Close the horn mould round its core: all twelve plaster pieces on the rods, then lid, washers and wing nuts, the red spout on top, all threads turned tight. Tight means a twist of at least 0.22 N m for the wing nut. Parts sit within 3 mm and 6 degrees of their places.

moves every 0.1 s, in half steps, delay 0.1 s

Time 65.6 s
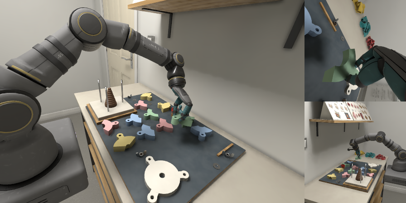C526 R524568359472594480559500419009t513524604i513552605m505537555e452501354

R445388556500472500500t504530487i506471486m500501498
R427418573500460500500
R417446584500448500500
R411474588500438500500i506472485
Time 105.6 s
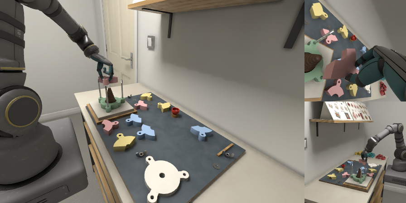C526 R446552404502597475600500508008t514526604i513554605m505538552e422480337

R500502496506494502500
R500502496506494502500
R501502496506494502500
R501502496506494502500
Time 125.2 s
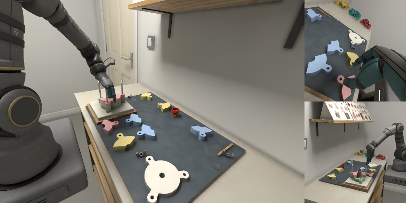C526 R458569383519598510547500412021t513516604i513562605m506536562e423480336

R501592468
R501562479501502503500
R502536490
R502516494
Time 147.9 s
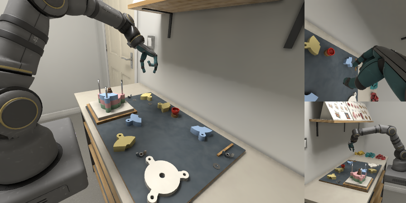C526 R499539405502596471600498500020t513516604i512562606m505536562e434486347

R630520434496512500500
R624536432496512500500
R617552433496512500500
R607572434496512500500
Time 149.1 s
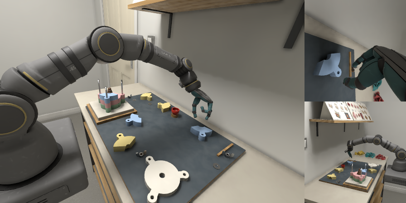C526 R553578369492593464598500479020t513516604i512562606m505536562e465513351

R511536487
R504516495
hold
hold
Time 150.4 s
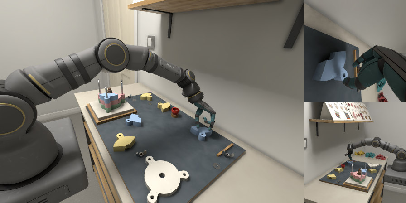C526 R556587367492593464597500477020t513516604i512562606m505536562e468518352

R498530499
R499536497
R499534497
R499526497
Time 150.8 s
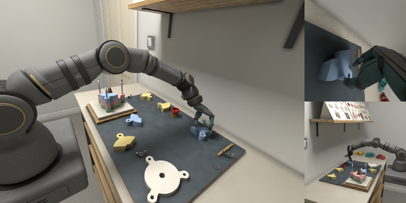C526 R556591367492593464597500477020t513516604i512562606m505536562e468520352

R500514500
hold
hold
hold
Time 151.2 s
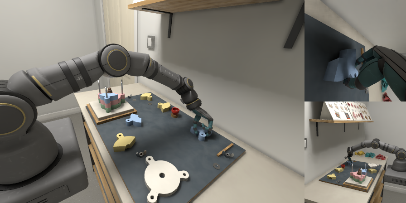C526 R556595367492593464597500477020t513516604i512562606m505536562e469522353

R501502498t500502501i500496500
R501504498t500504501i500494500
Rt500505500i500494500
R501500498t500506500i500493500
Rt500506500i501493500
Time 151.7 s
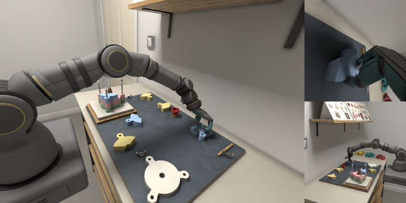C526 R556595367492593464597500477015t513519605i512557606m505536562e469522353

Rt500505500
Rt500501499i501496499
Rt501513496i502485495m500500499
Rt502524491i504474489m500500497
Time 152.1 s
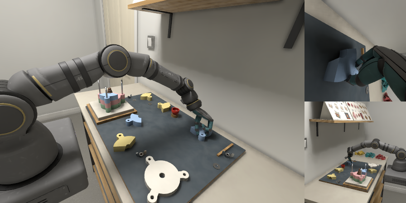C526 R556595366492593464597500477010t513523605i513554606m505536562e469522353

R500498500t503532486i506469484
R500488500t502525490i504476489m500500497
R497474501500496500500i504475488m500500497
R487448506502490501500t502524491i504476489
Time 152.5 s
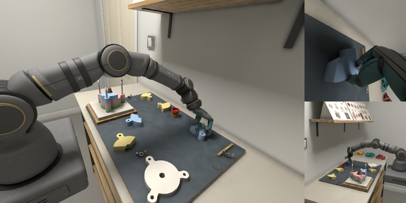C526 R556594367492593464597500477008t513524604i513552606m505536559e469522353

R473424513502482501500t501516495i502484494m500500497
R457396524502472501500t502516495
R440380533502462501500t502519493i503481492m500500497
R427372541502452501500t502522492i504477491
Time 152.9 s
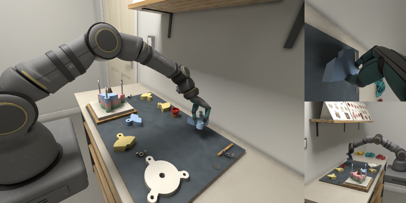C526 R551580370497593464600500491008t513524604i513553606m506536556e463510351

R418372546502446501500t502525490i505475488
R414376551502442501500t503528488i506472486m500501499
R413378555504438501500t504531486i506470484m500501499
R410388562503436503500i506470484m500501499
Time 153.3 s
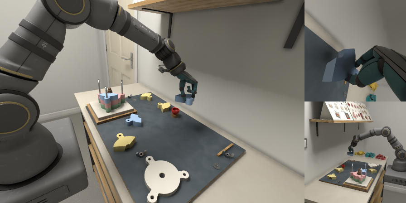C526 R536557379509594467597500526008t513524604i513552605m506537554e448490343

R409398570503432503500
R412416580503428503500
R416434586503426503500
R418456591503424503500
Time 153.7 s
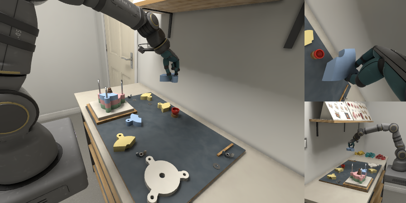C526 R520539392521595475576500565008t514524604i513552605m506538553e437480332

R415472594502424505500
R410486590502424505500
R403494585502424505500
R398504577502424505500
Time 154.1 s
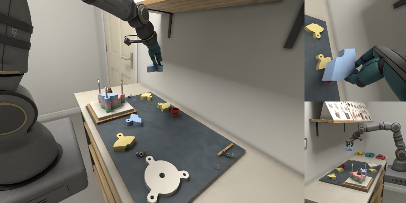C526 R503535410528595488538501593008t514524604i513552605m506538553e435479329

R390510570502424505500
R384524557502424507500
R377534547500424506500
R376548534500426506500
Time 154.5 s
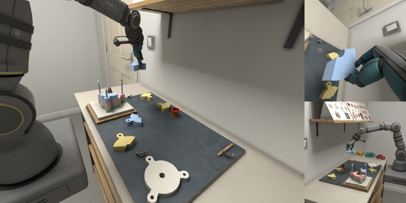C526 R483537422528596502490501600008t514524604i513552605m506538553e435479329

R378556522500430506500
R398556510500442504500
R422550502500456504500
R453536499500474504500
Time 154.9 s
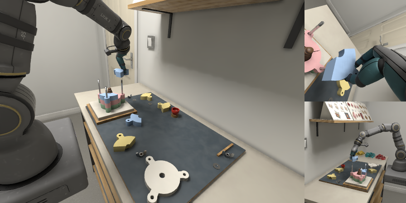C526 R461547427523596512451501587008t514524604i513552605m506538553e437480330

R477522500
R492510499499496502500
hold
hold
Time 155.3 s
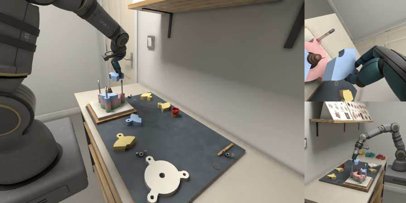C526 R456552427521597514444500583008t514524604i513552605m506538553e438480331

hold
hold
hold
R503498499
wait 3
R503500499500498500500
R503502499499496502500
R503504499
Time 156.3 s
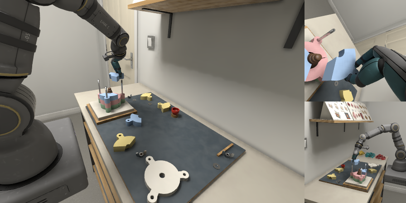C526 R457552427521597514443500582008t514524604i513552605m506538553e438480331

R503506499499496502500
R503510499
R503518499499498502500
R503530499
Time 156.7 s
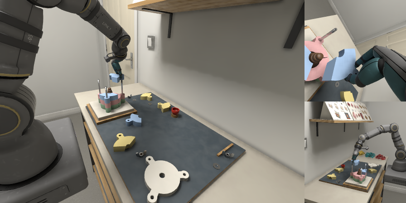C526 R457554427520597514441500581008t514524604i513552605m506538553e439481332

R501546498
R501560498
R503564499
R503562499
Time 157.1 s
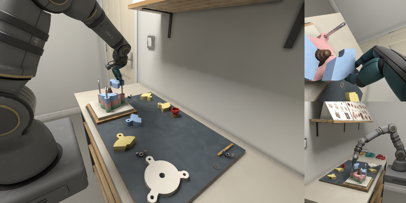C526 R457563427519597514441500581008t514524604i513552605m506538553e442483333

R503554499
R503546499
R503532499
R503522499
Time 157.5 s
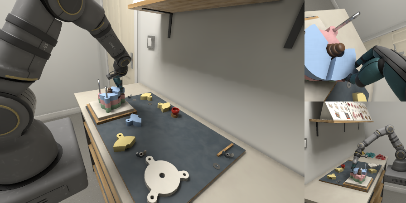C526 R457573427519597514441500581008t514524604i513552605m506538553e447486336

R503510499
hold
hold
R503502499t501524491i504476490
Rt500508498i501492498
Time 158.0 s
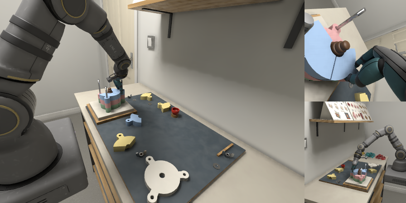C526 R457575427519597514441500581008t514524604i513552605m506538553e449487337

R503500499t500499500i499500500
R503496499t500499500i499501500
R503488499t500498500i500501500
R503476499t500498500i500502500
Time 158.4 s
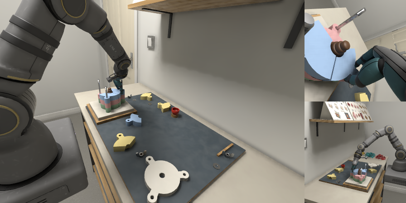C526 R457575427519597514441500581011t514522605i512554606m506538553e449487337

R503456499t500495500i500505499m500500501
R503436499t500494500i500508499m500499505
R503414499t499496500i500506500
R507400498i500503500m499499508
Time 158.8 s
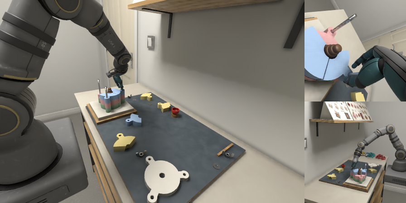C526 R457568427519597514441500581018t514518605i513559605m506537554e445484335

R516390491499500504500
R529390479498500506500m500500504
R543406459494500511500
R556432438488500515500
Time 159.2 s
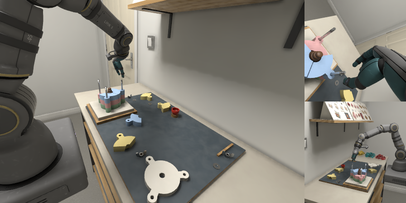C526 R459551426518597514441500581020t513516604i513562605m505536562e439481330

R559476418483500521500
R555520405481502527500
R546564402478502530500
R534596404477502532500
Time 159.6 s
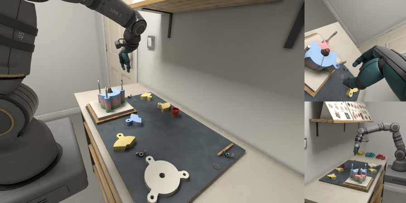C526 R469542411506600505442500581021t513516604i513562605m505536562e440480327

R527618412475502531500
R523626423477502532500
R524626436478502530500
R522622448481500527500
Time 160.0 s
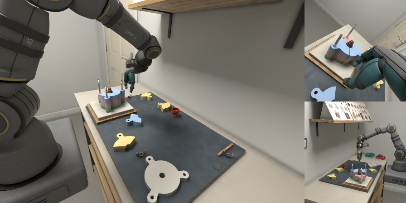C526 R474562394486599491443500582021t513516604i513562605m505536562e450484327

R519606462483500521500
R512586475488500515500
R507556488
R502534494
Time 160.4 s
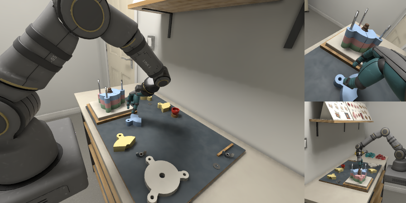C526 R477582386471594480443500582021t513516604i513562605m505536562e463494330

R501514498
hold
hold
hold
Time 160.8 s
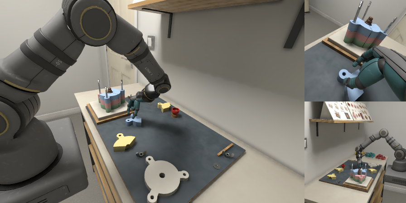C526 R477587386471593480443500582021t513516604i513562605m505536562e465496331

R500506500
R500516500
R500530500
R500536500
R498534499
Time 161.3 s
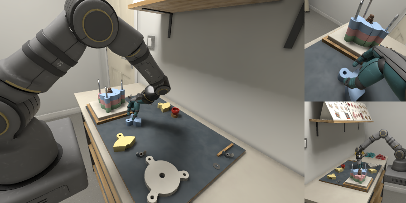C526 R477589386471593480443500582021t513516604i513562605m505536562e466498331

R500526500
hold
hold
R500500500
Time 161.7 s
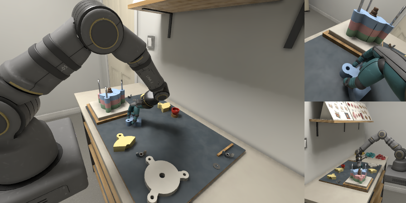C526 R477595386471593479443500582021t513516604i513562605m505536562e468501332

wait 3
R501502498t500503500i500497500
Rt500505500i500495500
R501502498t500505500i500495500
Rt500505500i500495500
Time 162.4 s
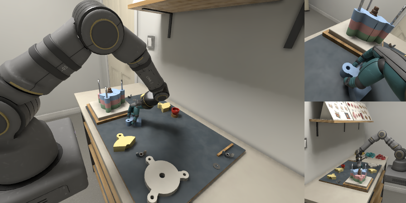C526 R476595386471593480443500582017t513518605i513560605m505536562e468501332

Rt500504500i500495500
Rt500504500i500495500
Rt500504500i500499500
R501500498t500504499i501494498
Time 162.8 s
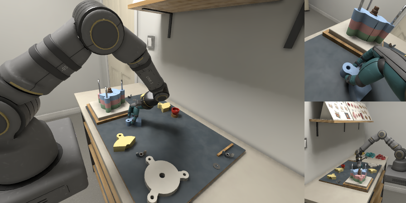C526 R476595386471593480443500582010t513523605i513556606m505536562e468501332

Rt501516495i503482494m500500498
R501498498t503526489i505472488m500500497
R500490500t504530486i506469485
R499476502500502500500m500500497
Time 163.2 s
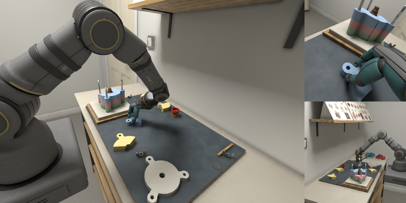C526 R477595386471593480443500582007t513525604i513554605m506537560e468501332

R496450509500510500500
R490426520501522498500t503529486m500500497
R488400538503536497500
R485386556504548495500
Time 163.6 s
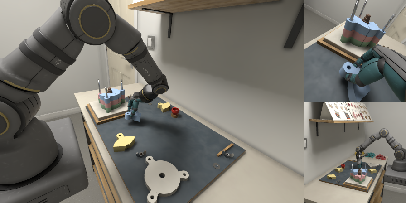C526 R475585388470594482451500587007t513526604i513554605m506537557e465496330

R485380573502554494500m500500497
R480382587502558494500
R473388594502558494500
R462394599502558494500
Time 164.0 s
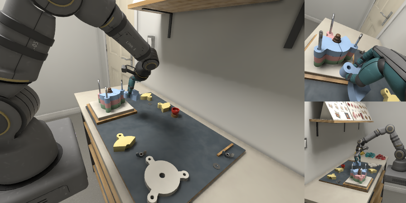C526 R473566401469595493479501598007t513526604i513554605m506537555e451485328

R445408599500554494500m500501499
R427422596500552494500
R406444584500548494500
R390466565500544494500
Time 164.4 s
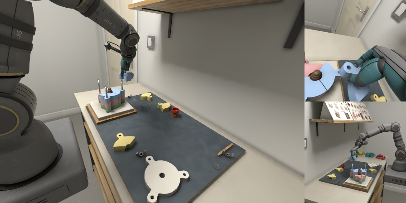C526 R461548421473596504518501598007t513526604i513554605m506538553e437479328

R382492534500536496500
R382512507501528496500
R401526484501520498500
R426530476500512500500
